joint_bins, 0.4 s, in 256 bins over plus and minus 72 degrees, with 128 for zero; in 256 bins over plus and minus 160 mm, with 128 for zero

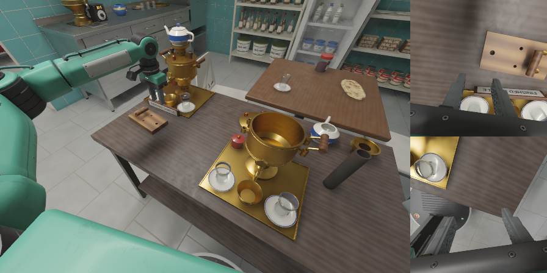R joints 139 76 -107 138 -60 102 48, 334 -324 1001, 0 0 -100, 25 -97 0, 70. L joints 94 52 -88 85 92 -95 10, 655 371 884, 0 -1 -100, 38 93 -1, 40. Torso joints 484. Base. Head 15 46. Camera 132 21 1276, 67 18 -72, 26 -96 0

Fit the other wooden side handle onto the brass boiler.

128 128 128 128 128 128 128 163 124 131 126 104 125 132 99 92 129 128 128 128 128 128
